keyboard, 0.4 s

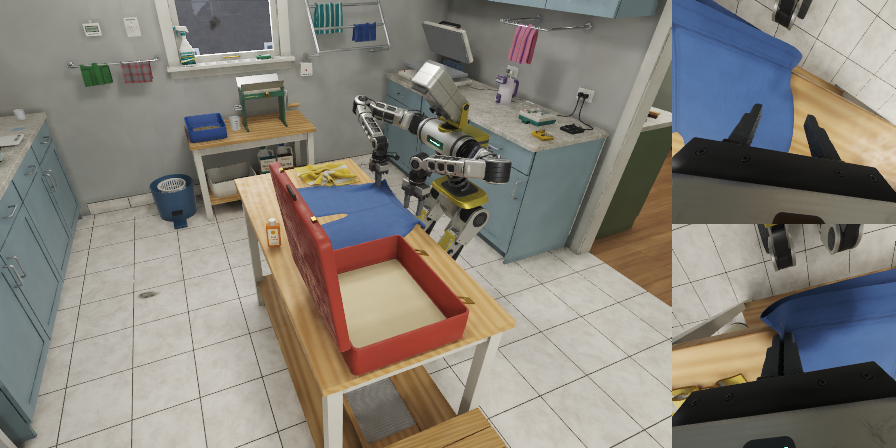R 198 945 1758, 0 100 0, 38 0 -93, 4. L 306 876 1410, -4 100 -1, 57 1 -82, 59. Base. Camera 1818, 0 56 83, 100 1 0

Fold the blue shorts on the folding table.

R> x4 L> a46 r18 s20 q27 j5
